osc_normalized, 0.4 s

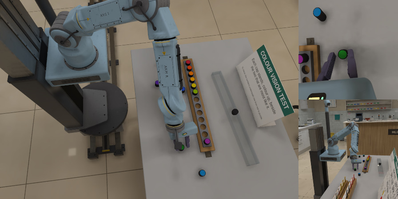R 441 -497 26, 8 -61 -79, -99 -13 0, 33. Base. Camera 320 -659 837, 4 42 -91, 99 -13 -2

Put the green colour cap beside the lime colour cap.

[0.000, 0.000, 0.000, 0.000, 0.000, 0.000, 1.00, 0.000, 0.000, 0.000]
